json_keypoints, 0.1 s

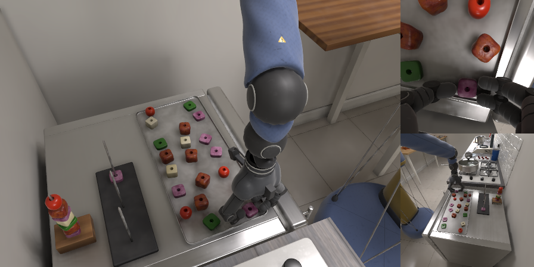R 749 39 861, 0 0 -100, -97 -24 0, 33, tips 0 -29 159, 15 27 160, -15 27 160. Camera 971 361 1548, -20 -64 -74, -95 31 -1
{"arm": {"points": [749.5, 39.0, 981.3, 774.9, 45.2, 861.2, 723.7, 32.5, 861.3], "thumb": [0.0, -28.7, 158.7], "index": [15.2, 26.5, 160.0], "middle": [-15.2, 26.5, 160.1]}}

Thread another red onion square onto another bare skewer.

{"arm": {"points": [749.6, 39.0, 981.5, 770.3, 43.9, 861.4, 728.6, 33.7, 861.5], "thumb": [0.0, -22.7, 158.7], "index": [15.2, 21.5, 160.0], "middle": [-15.2, 21.5, 160.1]}}
